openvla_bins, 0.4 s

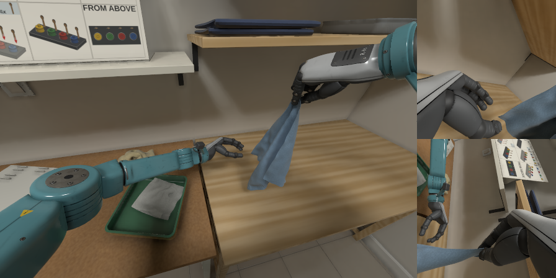R 210 -88 323, 10 29 95, -85 -47 24, 0, tips 10 45 123, 17 52 126, 6 45 63. L 122 46 545, 96 27 -5, -21 61 -77, 31, tips 15 -24 124, 21 -70 126, 4 -70 126. Base. Head -12 38. Camera 552, 0 -79 -62

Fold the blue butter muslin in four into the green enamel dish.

128 128 128 128 128 128 0 128 128 128 128 128 128 128 128 128 157 126 131 128 131 130 82 128 128 128 128 128 128 128 128 128 128 128 128 128 128
